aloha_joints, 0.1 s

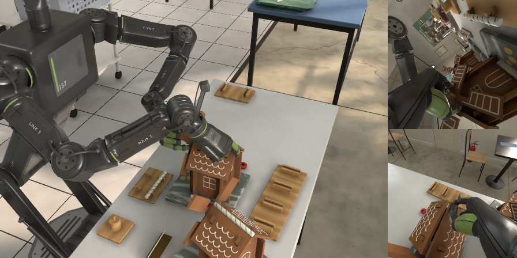R joints 68 18 -46 73 60 -82 49, 605 -38 192, -26 47 -85, 96 6 -26, 0, tips 33 78 94, 29 107 122, 6 41 64, -10 38 59, -22 38 54. L joints 76 34 -111 117 -39 -51 24, 515 -12 168, 100 -7 -3, 7 100 1, 16, tips 16 -25 124, 15 -66 126, 6 -46 62, -10 -44 56, -22 -42 51. Torso joints 460. Base. Camera 918 -907 954, -32 73 -60, 92 40 0
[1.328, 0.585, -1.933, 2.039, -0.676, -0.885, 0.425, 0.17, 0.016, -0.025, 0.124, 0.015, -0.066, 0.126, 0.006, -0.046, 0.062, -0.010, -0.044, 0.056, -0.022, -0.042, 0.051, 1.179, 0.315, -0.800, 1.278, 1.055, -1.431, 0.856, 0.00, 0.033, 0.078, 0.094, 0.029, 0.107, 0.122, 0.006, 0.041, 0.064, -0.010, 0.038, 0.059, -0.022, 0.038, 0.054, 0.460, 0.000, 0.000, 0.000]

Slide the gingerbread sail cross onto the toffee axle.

[1.329, 0.586, -1.933, 2.036, -0.676, -0.884, 0.426, 0.02, 0.017, -0.038, 0.121, 0.017, -0.053, 0.123, 0.006, -0.045, 0.062, -0.010, -0.043, 0.056, -0.022, -0.042, 0.051, 1.178, 0.316, -0.801, 1.279, 1.056, -1.432, 0.855, 0.00, 0.033, 0.078, 0.095, 0.029, 0.104, 0.123, 0.005, 0.041, 0.064, -0.010, 0.038, 0.059, -0.022, 0.038, 0.054, 0.460, 0.000, 0.000, 0.000]
